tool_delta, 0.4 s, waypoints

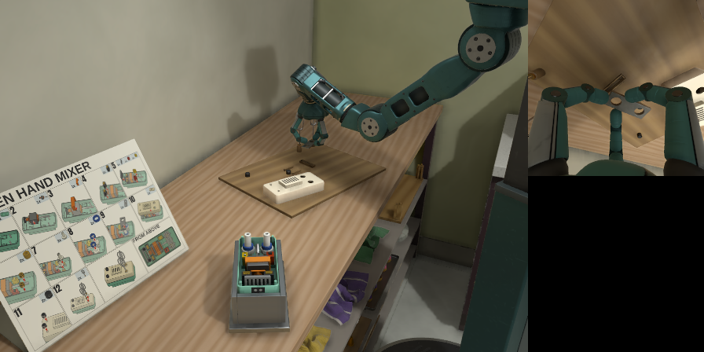R 149 613 1462, 0 100 -1, -51 -1 -86, 28, tips 0 -20 134, 20 12 136, -20 12 137. Base. Camera 702, -1 45 89, 100 1 0

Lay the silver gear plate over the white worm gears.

R504623478499500449485t500500500i494497497m506497496 B500500500
